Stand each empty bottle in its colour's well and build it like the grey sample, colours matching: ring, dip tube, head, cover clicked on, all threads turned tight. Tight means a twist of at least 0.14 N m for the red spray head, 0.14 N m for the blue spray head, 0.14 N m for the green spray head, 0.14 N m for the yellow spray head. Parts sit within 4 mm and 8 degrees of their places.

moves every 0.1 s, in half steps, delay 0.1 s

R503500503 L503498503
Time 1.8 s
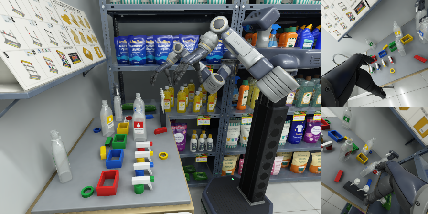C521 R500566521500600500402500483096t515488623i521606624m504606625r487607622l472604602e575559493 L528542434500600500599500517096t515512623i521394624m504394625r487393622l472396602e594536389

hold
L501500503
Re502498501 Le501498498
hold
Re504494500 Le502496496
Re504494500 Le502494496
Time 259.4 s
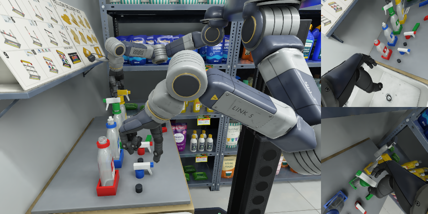C521 R440563457507598479462522590036t515521624i524572625m507572625r490540560l478540554e497519503 L487567340500600500584500445057t515489625i524417626m506417626r490460566l479461559e575551320

R498498499500398500500r500500502l500500502e524488552
R501498498500396500500
R501498498500398500500r500500502l501500502e526498542
R502500496500398500500r500500502
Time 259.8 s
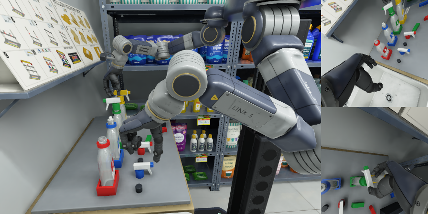C521 R440562457519598490412522542037t515521624i524573625m507573625r490540563l478539558e502516514 L487567340500600500584500445057t515489625i524417626m506417626r490460566l479461559e575552320

R502500496500398500500r500500502e520498528
R503500497500398500500l500500501
R503498497500396500500
R505498498500396500500
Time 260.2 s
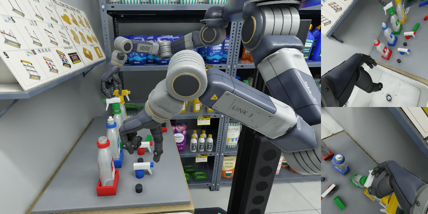C521 R440562457521597507408522469037t515520624i524573625m507573625r490540565l479539559e506516520 L487566340500600500584500445057t515489625i524417626m506417626r490460566l479461559e575552320

R505500498500398500500e488498486
R505500498500398500500
R507498499500396500500
R509498499500396500500
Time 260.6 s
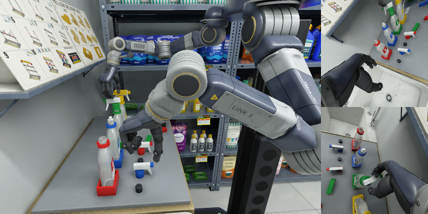C521 R440562457511597520456523413037t515520624i524573625m507573625r490540566l479539560e504516517 L487567340500600500584500445057t515489625i524417626m506417626r490460566l479461559e575552320

R507498499499404502500e468482458
R506500501500418500500
R506500502500448500500
R504498502500480500500
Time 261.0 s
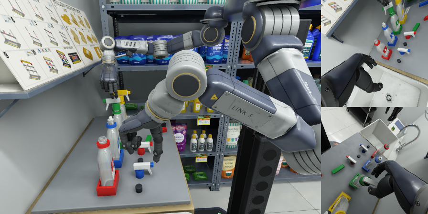C521 R441562456496597522523523405037t515520624i524573625m507573625r490540566l479539560e498513509 L487567340500600500584500445057t515489625i524417626m506417626r490460566l479461559e575552320

R503498503500496500500
hold
Rt500503500i500497500m499497500
R504512502505506504500t500505500i500495500m499495500
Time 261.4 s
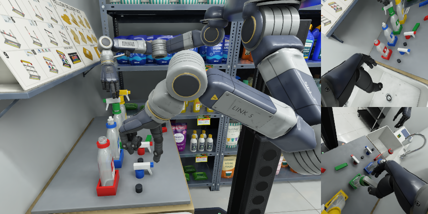C521 R441562456494598521532522408037t515520624i524573625m507573625r490540566l479539560e497513508 L487567340500600500584500445057t515489625i524417626m506417626r490460566l479461559e575552320

R503528503510510507500t500505500i500495500m500495500
R503534503507508505500t500505500i500495500m500495500
R502528501t500504500i500495500m500495500
R502518501t500504500i500495500m500495500
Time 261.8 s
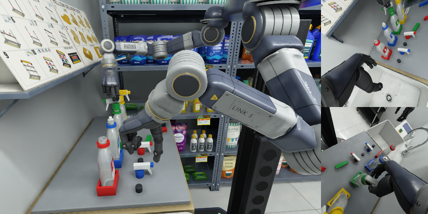C521 R441567457492596526527527407026t515526624i524567625m506567625r490540566l479539560e498515509 L487567340500600500584500445057t515489625i524417626m506417626r490460566l479461559e575552320

R502510501500502500500t500504500i500495500m500495500
R502502501500520500500t500504500i500495500m500495500
R502500501502542501500t500499500i500495500m500495500e508498517
R499502502500568500500t501504499i500498499m500498499
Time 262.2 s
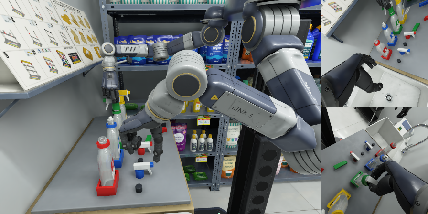C521 R441570457494596526521527406017t514529625i524561626m506562626r490540566l479539560e499517509 L487567340500600500584500445057t515489625i524417626m506417626r490460566l479461559e575552320

R498500504500588500500t503517495i499495498m500494497r500500498l500500498
R498500504500598500500t504528490i498492496m499490494r500500497l501500497
R498500504500602500500t504530489i498489496m499487494e519502526
R500500504500602500500i498488496m499486494r500500497l501501497
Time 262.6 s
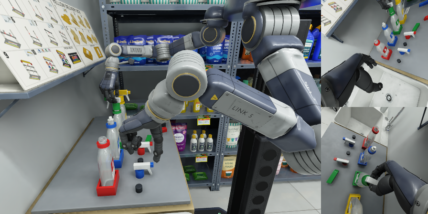C521 R440570457510596526463528411014t514531624i524559625m506561625r490540564l479539558e503518515 L487567340500600500584500445057t515489625i524417626m506417626r490460566l479461559e575552320

R500500504500602500500r500500497
R501500503500602500500l500500498e501498503
R501500503500602500500m499486493r500500497l500500498
R502500505500602500500
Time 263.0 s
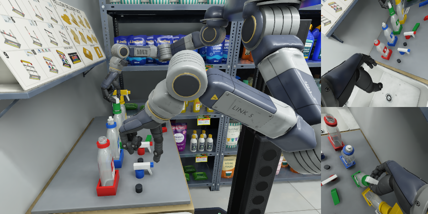C521 R440570457525596511412527462014t514531624i524559625m506561625r490540561l479540555e506518518 L487567340500600500584500445057t515489625i524417626m506417626r490460566l479461559e575551320

R502500505500602500500i497488495r500501497l500501498e482502475
R503500503500602500500
R505500504500602500500e475502461
R505500504498594499500r499501499l500501498
